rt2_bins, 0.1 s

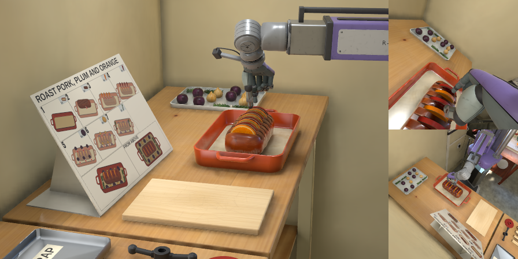R 574 153 123, -1 2 -100, 21 -98 -2, 14, tips 15 25 122, 15 74 123, 7 35 82, -9 30 75, -17 31 66. Base. Camera -222 1684 648, 51 -79 -33, -84 -54 -2

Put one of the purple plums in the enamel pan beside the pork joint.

0 128 128 130 128 128 128 215 128 128 128 128 126 128 128 128 129 128 128 130 128 127 129 128 128 128
